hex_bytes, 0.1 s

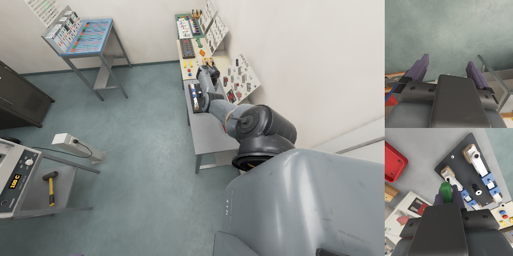R 135 750 727, 0 100 3, -93 -2 37, 20. L -469 703 -243, 0 100 0, 22 0 98, 94. Base. Head -77 60. Camera 1755, 0 87 50, 100 0 0

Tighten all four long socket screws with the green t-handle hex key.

8008007ED800800800E2A800800800800800800000800800800800800
